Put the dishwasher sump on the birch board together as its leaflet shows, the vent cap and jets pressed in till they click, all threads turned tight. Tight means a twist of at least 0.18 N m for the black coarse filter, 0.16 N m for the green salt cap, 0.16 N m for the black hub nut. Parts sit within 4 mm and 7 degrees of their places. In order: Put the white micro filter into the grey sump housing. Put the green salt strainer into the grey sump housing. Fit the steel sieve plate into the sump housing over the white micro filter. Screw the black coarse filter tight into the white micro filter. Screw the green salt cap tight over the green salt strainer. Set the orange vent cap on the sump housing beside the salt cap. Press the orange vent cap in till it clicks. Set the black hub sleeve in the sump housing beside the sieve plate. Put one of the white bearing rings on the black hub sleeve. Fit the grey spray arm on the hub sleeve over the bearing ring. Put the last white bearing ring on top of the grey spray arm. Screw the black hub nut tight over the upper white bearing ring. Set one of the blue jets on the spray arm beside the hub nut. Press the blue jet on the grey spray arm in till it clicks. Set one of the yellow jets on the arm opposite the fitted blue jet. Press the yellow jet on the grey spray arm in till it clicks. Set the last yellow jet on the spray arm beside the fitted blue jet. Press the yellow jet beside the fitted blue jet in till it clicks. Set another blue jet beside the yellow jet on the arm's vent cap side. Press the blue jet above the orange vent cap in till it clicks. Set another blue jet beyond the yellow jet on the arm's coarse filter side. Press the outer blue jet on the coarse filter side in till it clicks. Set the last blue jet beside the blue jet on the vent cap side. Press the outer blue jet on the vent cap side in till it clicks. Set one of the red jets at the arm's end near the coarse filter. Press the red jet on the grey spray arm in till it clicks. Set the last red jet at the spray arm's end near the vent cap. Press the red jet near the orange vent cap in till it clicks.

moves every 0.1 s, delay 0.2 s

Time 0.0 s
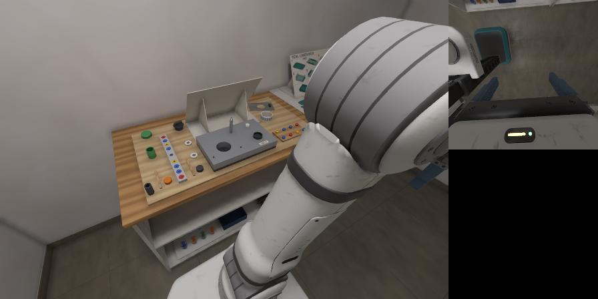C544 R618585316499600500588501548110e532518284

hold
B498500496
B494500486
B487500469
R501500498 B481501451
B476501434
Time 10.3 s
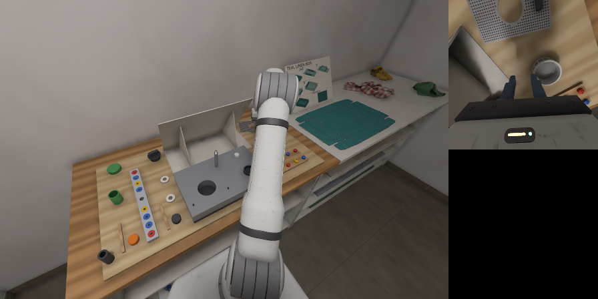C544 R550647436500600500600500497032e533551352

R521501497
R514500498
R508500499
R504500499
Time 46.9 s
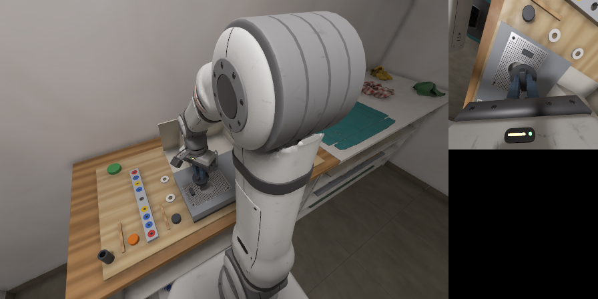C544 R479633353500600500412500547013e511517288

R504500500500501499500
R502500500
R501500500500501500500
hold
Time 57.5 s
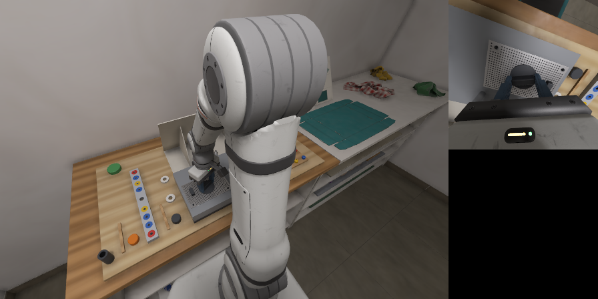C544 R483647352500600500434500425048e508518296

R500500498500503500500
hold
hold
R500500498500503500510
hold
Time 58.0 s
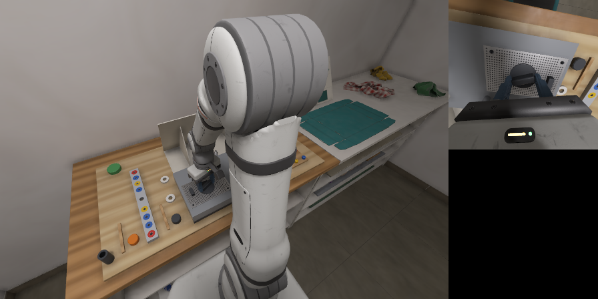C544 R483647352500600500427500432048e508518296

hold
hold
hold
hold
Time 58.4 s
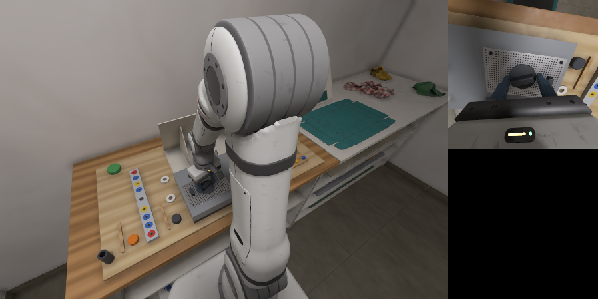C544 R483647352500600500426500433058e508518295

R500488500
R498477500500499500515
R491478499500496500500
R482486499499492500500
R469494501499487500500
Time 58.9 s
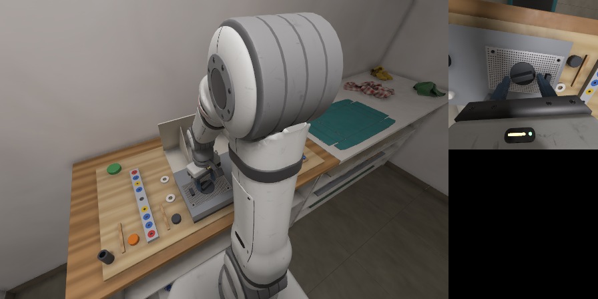C544 R482640352500600501426500432065e510517291

R459498501500484500500
R454500500500482500500
R454500500500481500500
R454500500500480500500
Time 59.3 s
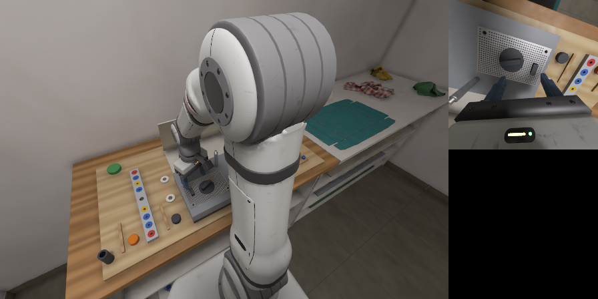C544 R468638352500600500441500419073e505518294

R454500501500481501500
R454500502500481501500
R455501503500481500500
R455502505500481500500
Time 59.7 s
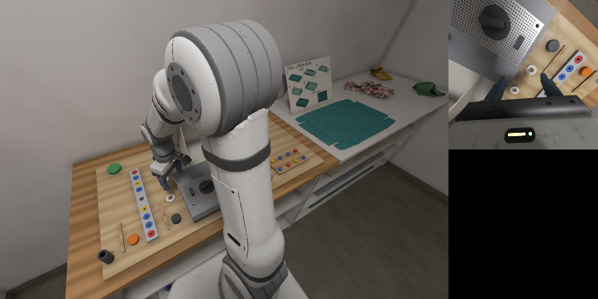C544 R448638353500600500467500406073e495521300

R456502508500481501500
R458502510500481501500
R459502512500481501500
R459503514500481500500
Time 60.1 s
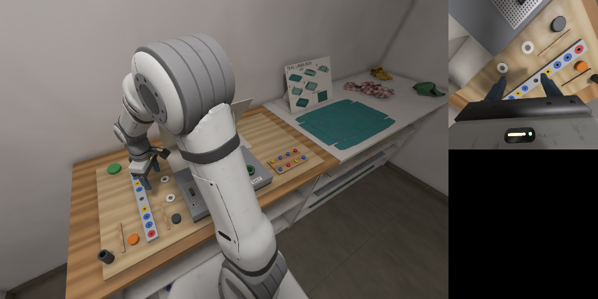C544 R429639355500600500495500400073e484526306

R459504517500481500500
R460505519500481500500
R461505520500481501500
R461505522500481501500
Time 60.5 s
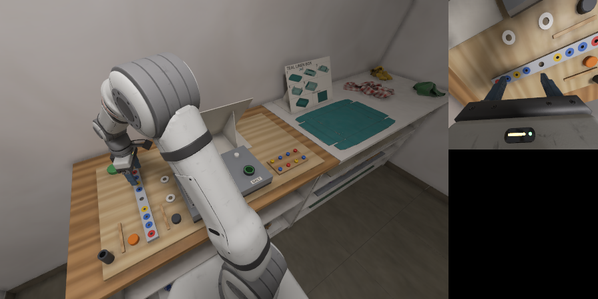C544 R411640362501600500524500403073e471534314

R462506524501482500500
R463506525501482500500
R463506525500481501500
R463506526500481501500
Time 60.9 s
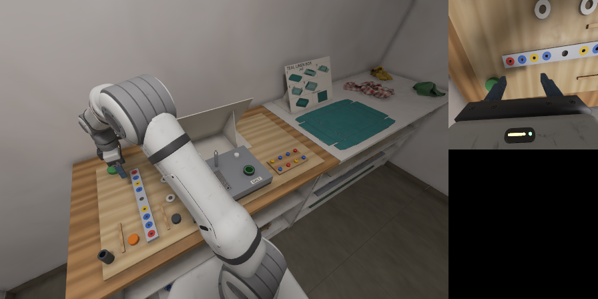C544 R394643372501600500550500414073e459546322

R464507525501481500500
R469510521501482500500
R476513516500484501500
R486513510500489501500
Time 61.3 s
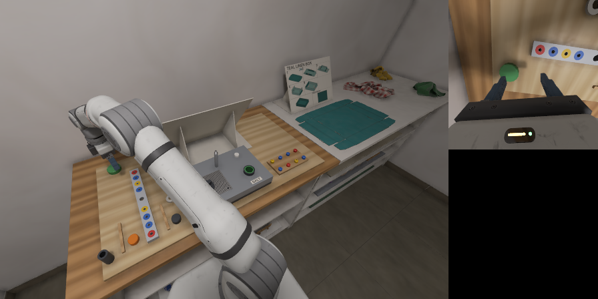C544 R380645382501600500570499429073e451559328

R494511504501493500500
R498507501501496500500
R500505500500498501500
R500503501500499501500
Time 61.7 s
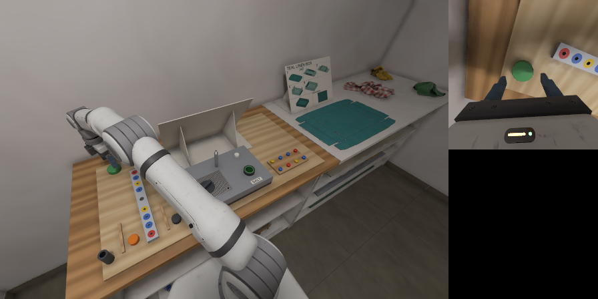C544 R373651387500600500583500444073e445571332

R500501500500499500500
R500501499
hold
hold
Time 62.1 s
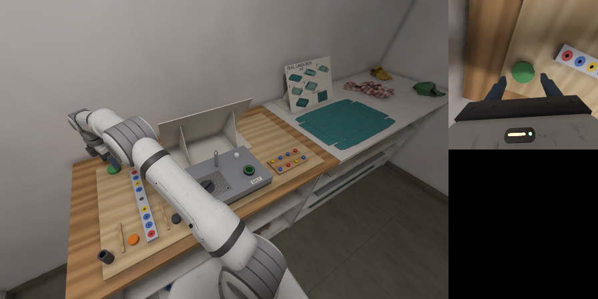C544 R373652387500600500584500445073e445571332

hold
hold
R501502500500495500500
R501506500500490500500
R501509501500486500500
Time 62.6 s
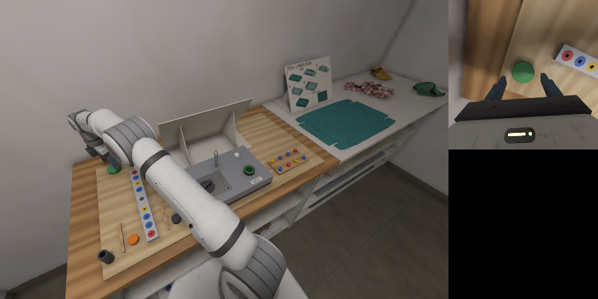C544 R373652387500600500584500445073e445571332

R500510501500484500500
R500509501500487500500
R501509500500492500500
R501512500500496500500
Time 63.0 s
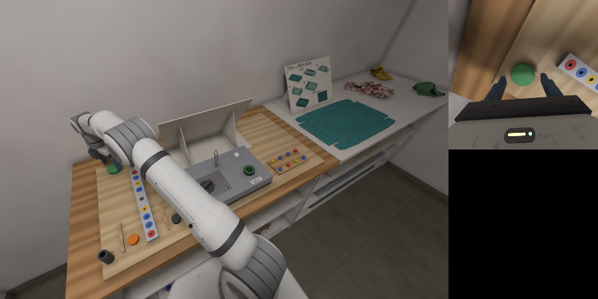C544 R373656387500600500594500465073e444572333

R500515500500499500479
R500511500
R500504500
hold
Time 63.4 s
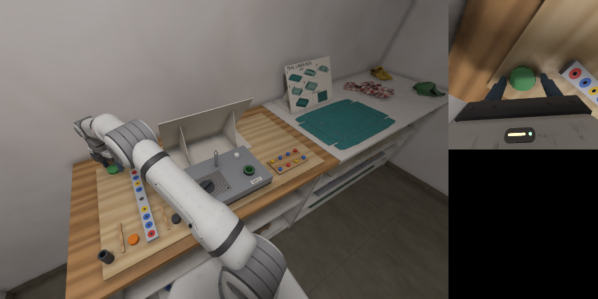C544 R374661387500600500595500470073e444574333

hold
hold
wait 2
R501487499
R502475498500498500500
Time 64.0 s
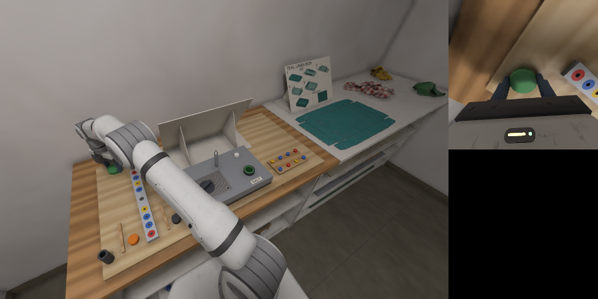C544 R374662387500600500595500469056e444574333

R507472493500494500500
R512480488500491500500
R517487483500486500500
R521493479500482500500
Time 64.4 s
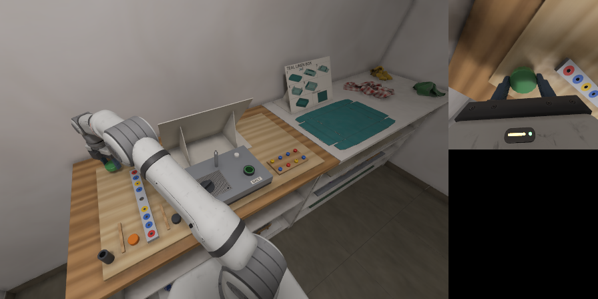C544 R376653385500600500597500475056e447566331

R524495478500481500500
R526495479500481499500
R529495480500481499500
R532494482500481499500
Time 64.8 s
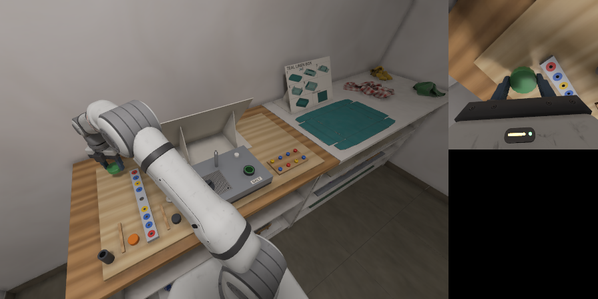C544 R385650376499600500600501501056e454553325

R537493485500481500500
R542493487500481500500
R547493489500481499500
R549493491500481499500
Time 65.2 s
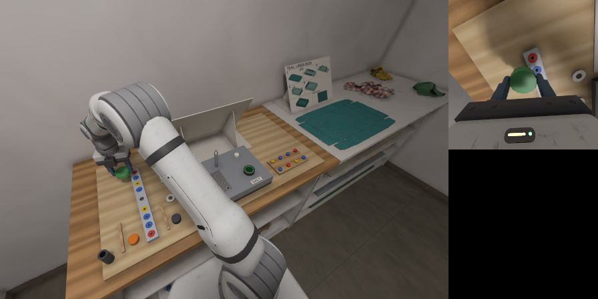C544 R397648370500600500597500526056e462544320

R552492492500481499500
R554492492500481499500
R554492493500481499500
R554492493500481500500
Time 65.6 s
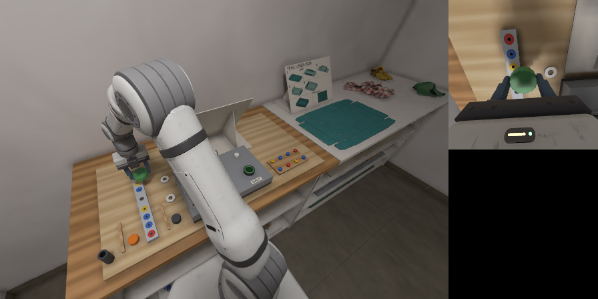C544 R422645365500600500583500556056e479530313

R554492493500481499500
R554492493500481499500
R554492493500480499500
R554492494500480499500
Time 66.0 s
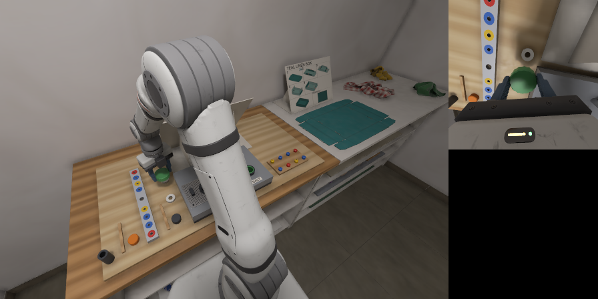C544 R442642362499600500567500574056e490525308

R555492494500481499500
R555492493500481499500
R554492493500481499500
R554492494501481499500
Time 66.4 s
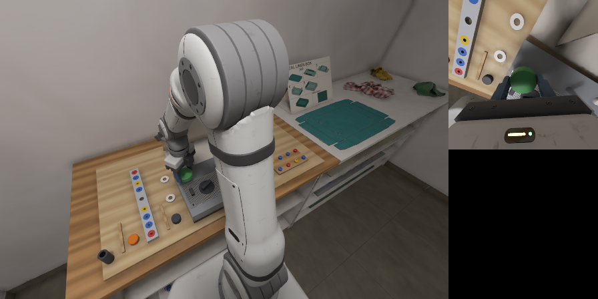C544 R465639359499600500542501591056e503519299

R554492494501481499500
R554492495500480498500
R550494499500480498500
R545497504500481499500
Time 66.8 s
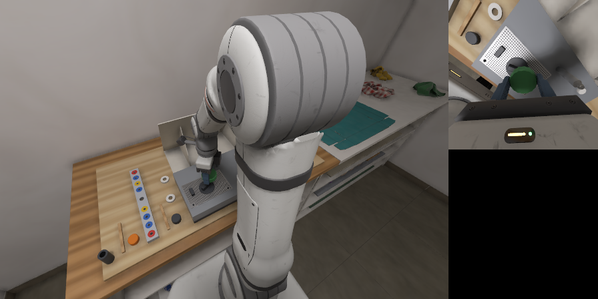C544 R491635355499600500511500599056e514517286

R540500510500481499500
R536502515500481499500
R530505521500481499500
R525508525500480499500
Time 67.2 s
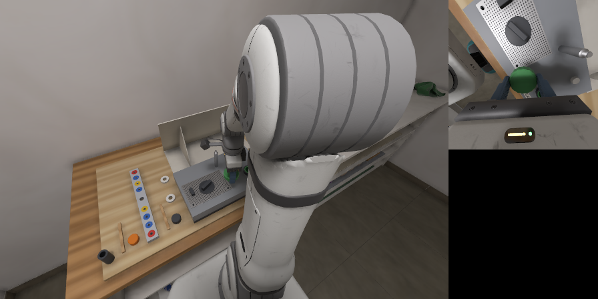C544 R508634356499600500486500599056e515517285

R521508526500480499500
R519508523500481499500
R517506517501482499500
R514504512501484499500
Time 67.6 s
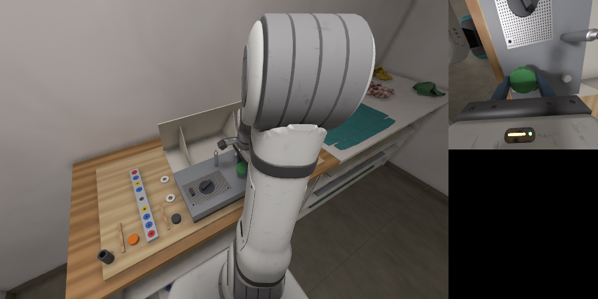C544 R520637367500600499454501589056e517518298

R509502507500488500500
R506501504500492500500
R503501502500495500500
R501500500
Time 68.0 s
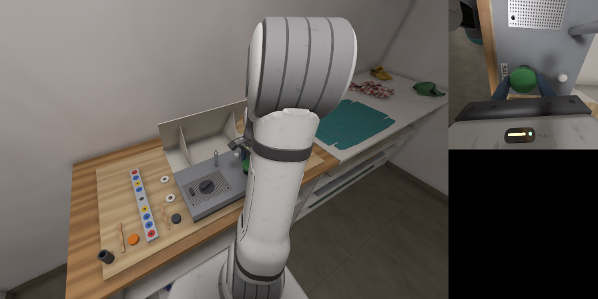C544 R526639371500600499437500577056e518519302

R501500500500499500500
hold
hold
hold
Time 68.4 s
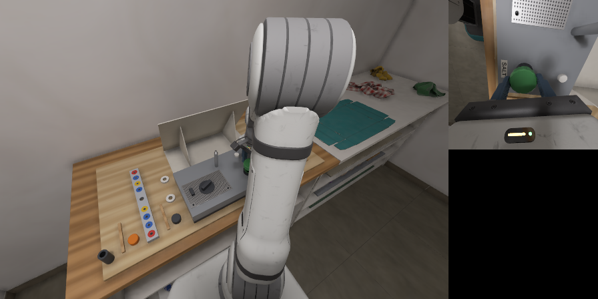C544 R526639372500600500434500575056e519519303

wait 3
R499506500
R498512501
R498514501500499500500
R499512500
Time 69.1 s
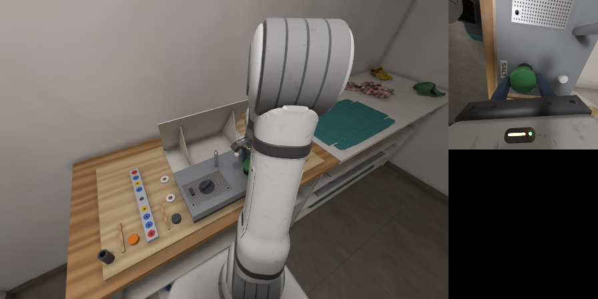C544 R526642372500600500434500575056e519520305

R499509500
R500507500501504500500
R500505500500521500500
R500502500500540500500
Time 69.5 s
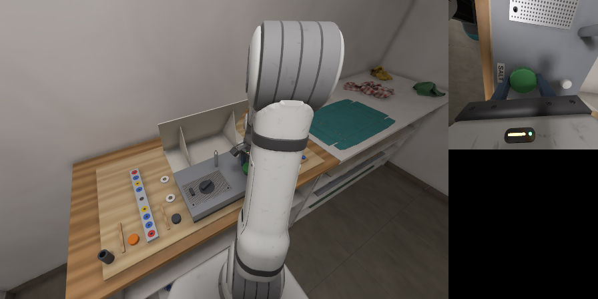C544 R526646372500600500435500576056e519521308

R500502500500550501500
R500502499500551501500
R500502499500551501500
R500502499500552501500
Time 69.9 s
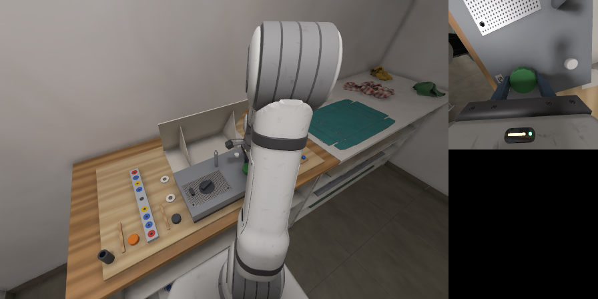C544 R526646372500600500495500600056e519521308

R500502499500552501500
R500502499500552501500
R500502498500552500500
R500502498500552500500
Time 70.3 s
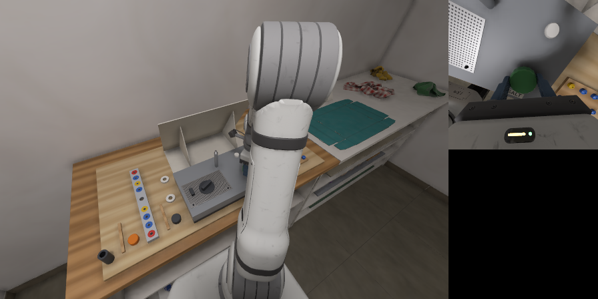C544 R526647372500600500558500582056e519521308

R500502498500551501500
R500501498500551501500
R499501498500552501500
R499501498499552501500
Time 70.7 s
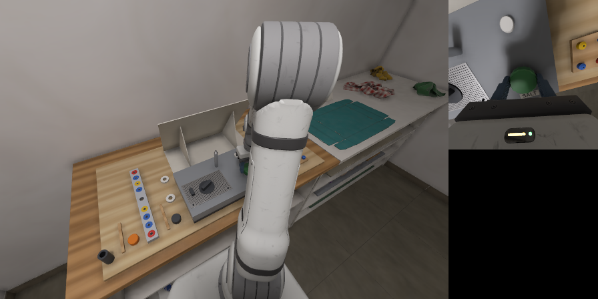C544 R526647373500600501598500519056e519521308

R499501498499551502500
R499501498500551502500
R499501498500552501500
R498501498500552501500
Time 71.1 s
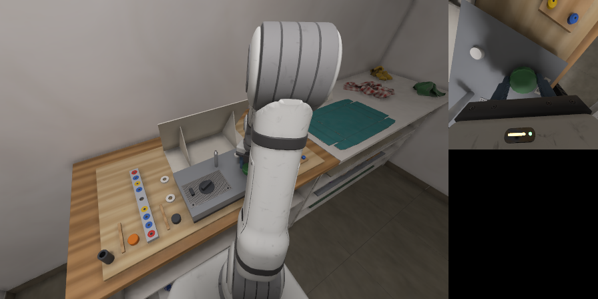C544 R526647372501600500579500439056e519521308

R498501498500552502500
R498501498501551502500
R498501499501551501500
R498500499500552501500
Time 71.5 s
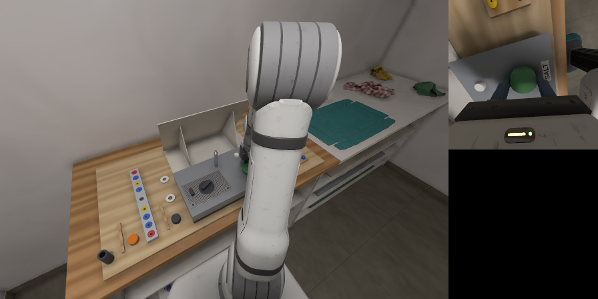C544 R526647372500600500523500403056e519521308

R498500499500552501500
R498500499501552501500
R498500499501551501500
R499500499501551501500
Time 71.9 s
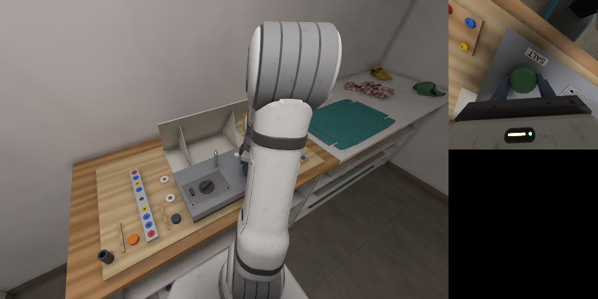C544 R526647372501600500442500419056e519521308

R499500500500552501500
R499500500500548501500
R499500500500530501500
R499500500500511501500
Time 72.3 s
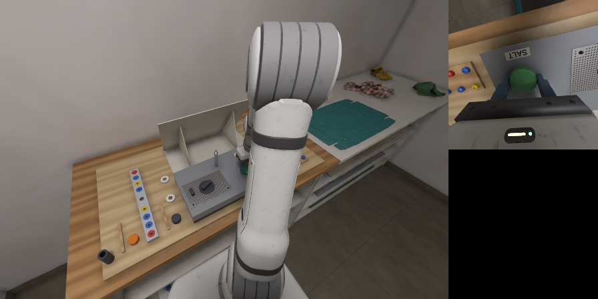C544 R526647372501600500402501479056e519521309

hold
hold
R499500500500501501510
R499500500500498501509
R499500500500480500500
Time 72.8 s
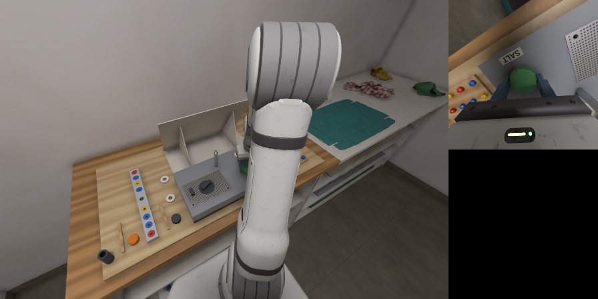C544 R526647372501600500401501489056e519521309

R500500500500460500500
R500499500500451500500
R500499500500449500500
R500500499500449500500
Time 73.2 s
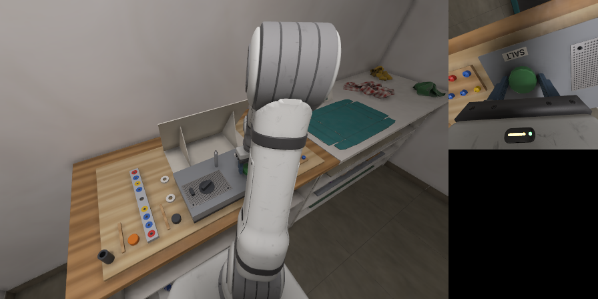C544 R526647372501600500408501461065e519521309

R500500499500449500500
R500500500500449499500
R500500500500450499500
R500500500499450500500
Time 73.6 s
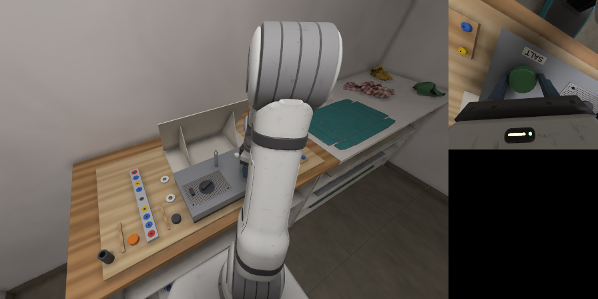C544 R526647372500600500460500408065e519521308

R500500500499449500500
R500500500500449499500
R500500500500449499500
R500499500500449500500
